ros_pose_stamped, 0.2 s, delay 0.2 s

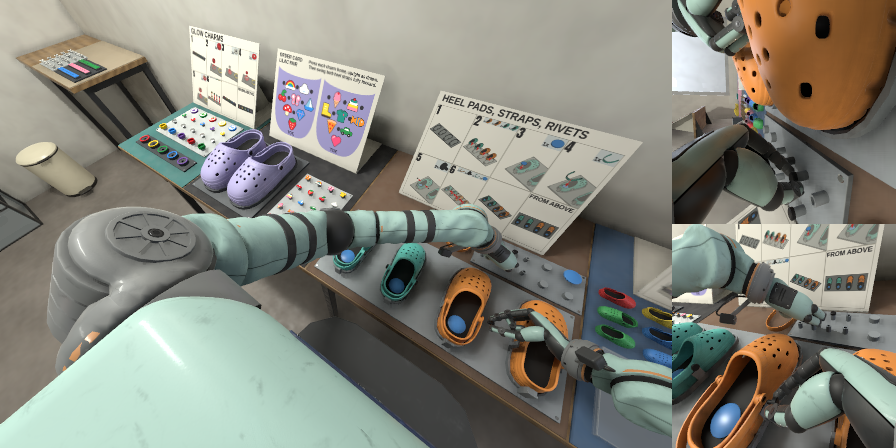R 354 -155 48, -32 74 -59, 94 17 -29, 2, tips 13 28 105, 13 49 106, 5 37 55. L 535 -129 19, 59 -15 -79, 25 97 0, 2, tips 13 -28 104, 13 -49 105, 5 -37 62. Base. Camera 94 41 593, 43 35 -83, 57 -82 -5
right_pose: {position: {x: 0.3544, y: -0.1546, z: 0.0485}, orientation: {x: -0.621, y: -0.641, z: -0.174, w: 0.415}}
right_gripper: {position: 0.0019}
right_thumb: {thumb_x: 0.0126, thumb_y: 0.0284, thumb_z: 0.1046}
right_index: {index_x: 0.0131, index_y: 0.0489, index_z: 0.1060}
right_middle: {middle_x: 0.0054, middle_y: 0.0369, middle_z: 0.0550}
left_pose: {position: {x: 0.5351, y: -0.1293, z: 0.0189}, orientation: {x: 0.120, y: 0.938, z: -0.039, w: 0.321}}
left_gripper: {position: 0.0023}
left_thumb: {thumb_x: 0.0129, thumb_y: -0.0280, thumb_z: 0.1041}
left_index: {index_x: 0.0135, index_y: -0.0491, index_z: 0.1050}
left_middle: {middle_x: 0.0053, middle_y: -0.0366, middle_z: 0.0617}
base: {forward: 0.0000, left: 0.0000, turn_left: 0.000}

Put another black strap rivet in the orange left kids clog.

right_gripper: {position: 0.0000}
right_thumb: {thumb_x: 0.0128, thumb_y: 0.0352, thumb_z: 0.1026}
right_index: {index_x: 0.0142, index_y: 0.0421, index_z: 0.1037}
right_middle: {middle_x: 0.0054, middle_y: 0.0368, middle_z: 0.0548}
left_pose: {position: {x: 0.5329, y: -0.1271, z: 0.0467}, orientation: {x: 0.072, y: 0.955, z: -0.050, w: 0.284}}
left_gripper: {position: 0.0000}
left_thumb: {thumb_x: 0.0138, thumb_y: -0.0347, thumb_z: 0.1022}
left_index: {index_x: 0.0145, index_y: -0.0440, index_z: 0.1030}
left_middle: {middle_x: 0.0053, middle_y: -0.0366, middle_z: 0.0576}
